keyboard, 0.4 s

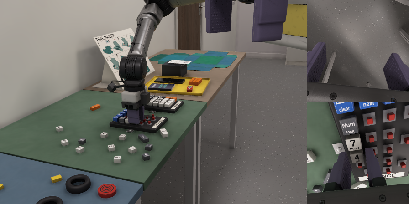R -72 408 1004, 0 100 0, 40 0 92, 26. L 116 52 440, 0 100 0, -38 0 92, 94. Camera 1207, -1 33 94, 100 4 0

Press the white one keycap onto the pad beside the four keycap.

R> r18 s4 e1
